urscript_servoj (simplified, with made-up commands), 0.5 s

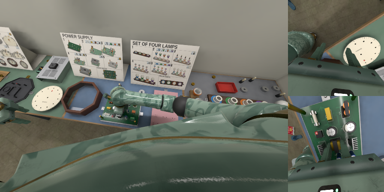R joints 35 0 -71 84 61 -102 33, 335 92 25, 6 17 -98, 94 -34 0, 27. L joints 37 77 -53 76 107 -82 -49, 371 591 111, 0 0 -100, 93 37 0, 66. Torso joints 424. Base. Camera 101 -12 629, 44 -9 -89, -21 -98 0
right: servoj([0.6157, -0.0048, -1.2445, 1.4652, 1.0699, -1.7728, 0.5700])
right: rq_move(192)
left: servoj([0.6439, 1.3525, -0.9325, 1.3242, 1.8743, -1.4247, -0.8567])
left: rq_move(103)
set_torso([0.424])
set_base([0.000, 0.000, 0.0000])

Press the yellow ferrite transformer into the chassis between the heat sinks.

right: servoj([0.6155, -0.0036, -1.2441, 1.4641, 1.0699, -1.7711, 0.5677])
right: rq_move(157)
left: servoj([0.6442, 1.3530, -0.9325, 1.3251, 1.8743, -1.4248, -0.8561])
